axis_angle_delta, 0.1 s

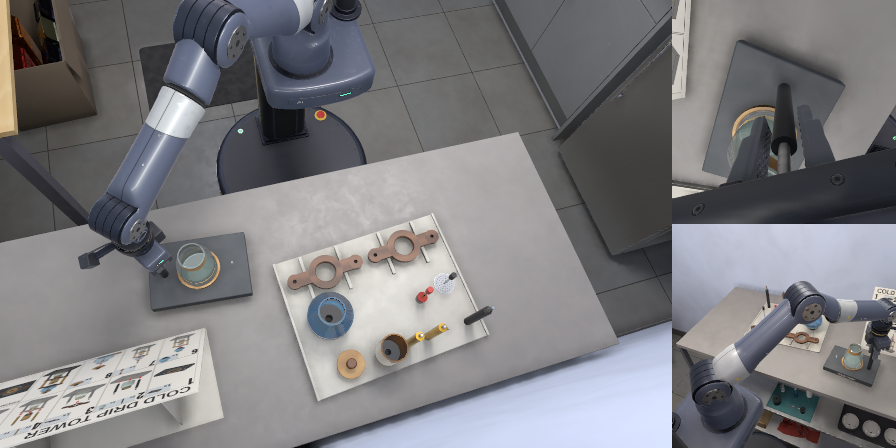R 511 -433 129, 0 -1 -100, -84 -55 0, 27. Base. Camera 878 -243 1103, -33 19 -92, 28 95 9

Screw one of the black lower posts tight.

position: 0.0 0.0 0.0; rotation: 0.07 0.13 -0.99 0.4; gripper: 0.0
base: 0.0 0.0 0.0
